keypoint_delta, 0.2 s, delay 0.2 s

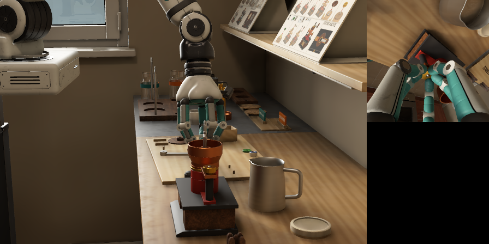R 37 341 1270, 4 96 -28, -16 -27 -95, 16, tips 0 -16 145, 13 -4 144, 9 12 145, -7 15 146, -13 -12 146. Base. Camera 488, 0 22 97, 100 1 0

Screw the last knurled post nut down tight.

R499503498499501505498499496t500497500i504495502m504500499r501500499l495504501 B500500500
